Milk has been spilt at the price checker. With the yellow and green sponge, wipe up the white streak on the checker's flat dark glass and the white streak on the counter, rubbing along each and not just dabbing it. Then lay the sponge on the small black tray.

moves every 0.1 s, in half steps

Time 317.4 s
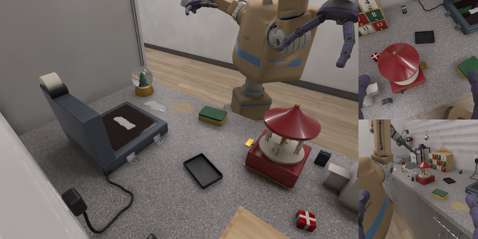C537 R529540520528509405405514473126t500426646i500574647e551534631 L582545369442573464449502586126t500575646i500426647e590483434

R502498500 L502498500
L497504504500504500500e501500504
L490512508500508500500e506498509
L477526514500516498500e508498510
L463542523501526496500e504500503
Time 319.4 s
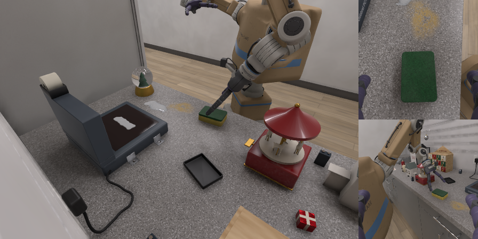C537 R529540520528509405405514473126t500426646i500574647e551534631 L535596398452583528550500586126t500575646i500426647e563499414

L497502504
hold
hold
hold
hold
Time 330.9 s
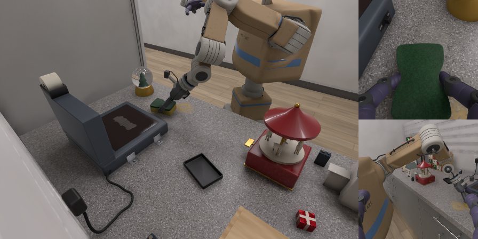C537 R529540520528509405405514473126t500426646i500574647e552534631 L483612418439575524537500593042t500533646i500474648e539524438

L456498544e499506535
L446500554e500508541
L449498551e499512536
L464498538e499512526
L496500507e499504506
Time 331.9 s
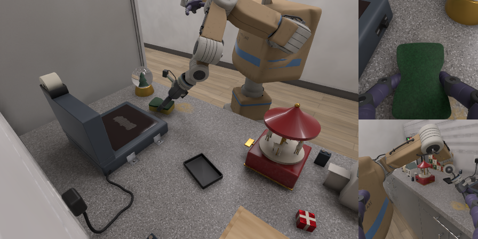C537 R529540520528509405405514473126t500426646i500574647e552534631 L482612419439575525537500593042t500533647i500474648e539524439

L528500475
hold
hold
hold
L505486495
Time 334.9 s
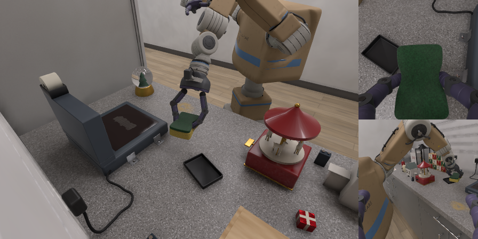C537 R529540520528509405405514473126t500426646i500574647e552534631 L507593365476577440407500536042t500533647i500474648e550509448

L517496458500464500500
L519496459500464500500
L519498459500462500500
L517498458498464500500
L517498456498464500500
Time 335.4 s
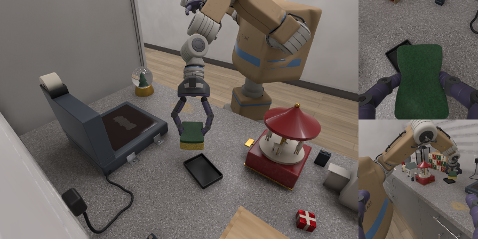C537 R529540520528509405405514473126t500426646i500574647e552534631 L511593353498577436400500502042t500533647i500474648e545514442

L519500459500464500500e479530463
L519500459500464500500e480532459
L517506456500464500500e481536453
L516522460500466500500e479546451
L515538466498470500500
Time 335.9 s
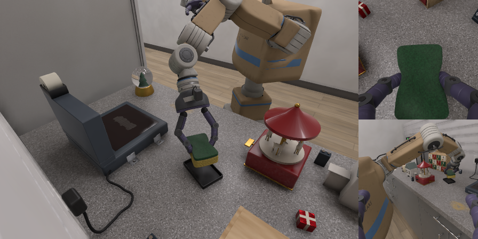C537 R529540520528509405405514473126t500426646i500574647e552534631 L516597342520577439405500469042t500533647i500474648e540522430

L510548480498482500500
L506550493
L502538500
L502524502
L502510500
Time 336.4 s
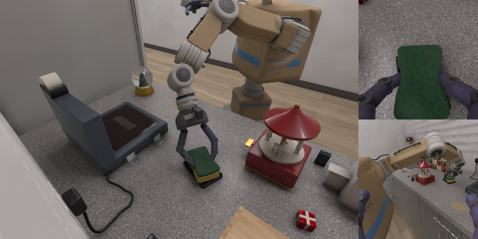C537 R529540520528509405405514473126t500426646i500574647e552534631 L517608340524576440407500464042t500533647i500474648e537531426

L502502500
hold
hold
hold
Li500507499
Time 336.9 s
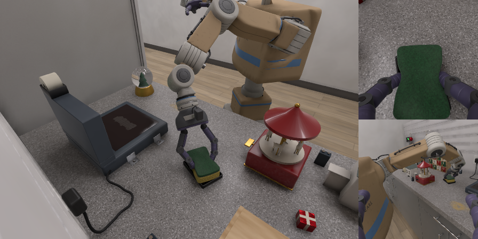C537 R529540520528509405405514473126t500426646i500574647e552534631 L517608340524576440407500464042t500533647i500474648e537531426

Lt500500499i500500499
Lt500508500i500488500
Lt500514500i500480499
Lt500513500i500482499
Lt500509499i500486498
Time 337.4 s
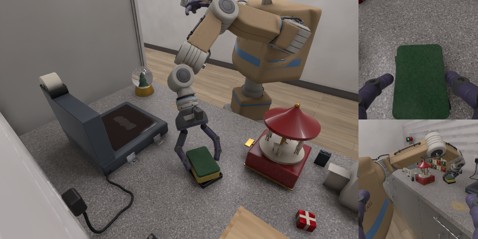C537 R529540520528509405405514473126t500426646i500574647e552534631 L517608340523576440407500464075t500547647i500456647e537531426

Lt500503499i500494499
Li500499500
L504496501t500499500i500501500
L502484502
L501466506
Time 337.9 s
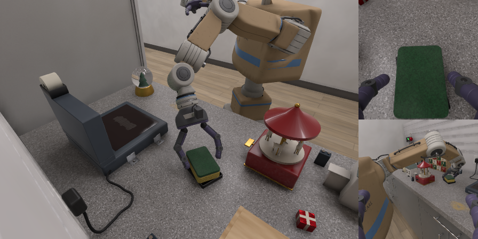C537 R529540520528509405405514473126t500426646i500574647e552534631 L517607341523576440407500464079t500548646i500453647e537530426

L498440512
L496418520502500500500
L491412535
L487420544
L488442538
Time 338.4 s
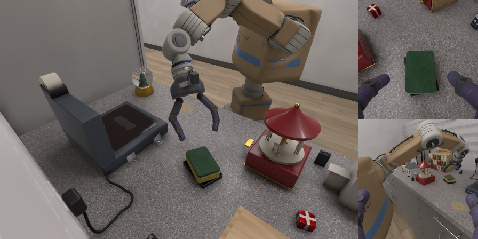C537 R529540520529509405405514473126t500426646i500574647e552534631 L513586349523577440407500464078t500548646i500453646e541520433

L491464523
L498482510
L502494502
hold
hold
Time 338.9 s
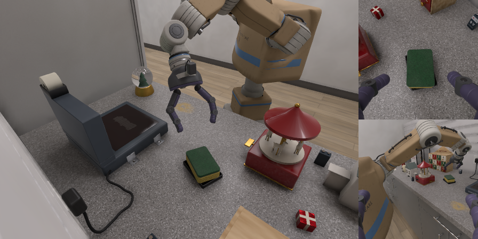C537 R529540520528509405405514473126t500426646i500574647e552534631 L513583351523577440407500464078t500548646i500453646e542518435

hold
hold
hold
hold
hold
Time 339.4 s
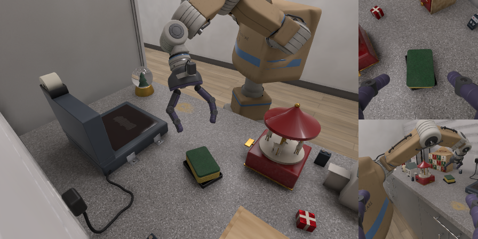C537 R529540520528509405405514473126t500426646i500574647e552534631 L513583351523577440407500464078t500548646i500453646e542518435

hold
hold
hold
hold
hold
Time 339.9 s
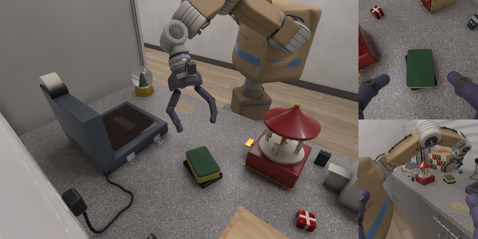C537 R529540520528509405405514473126t500426646i500574647e552534631 L513583351523577440407500464078t500548646i500453646e542518435

hold
hold
hold
hold
hold
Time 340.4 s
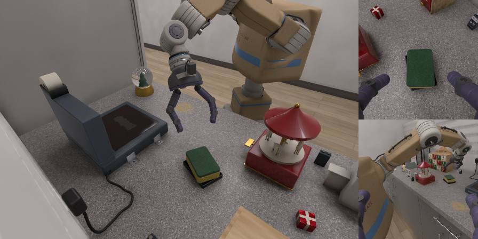C537 R529540520528509405405514473126t500426646i500574647e552534631 L513583351523577440407500464078t500548646i500453646e542518435

done
